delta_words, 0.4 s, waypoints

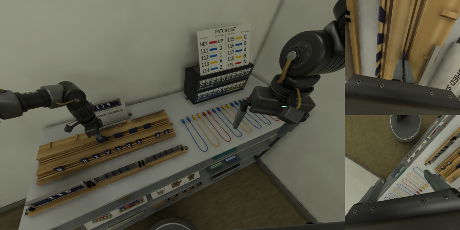R 244 306 236, 0 100 0, -97 0 24, 110. L -387 605 409, 0 100 0, -40 0 92, 4. Camera 711, 0 73 68, 100 0 0

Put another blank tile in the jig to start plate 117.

R right 0 L right 16 up 28 near 62 tipaway 0 close 4
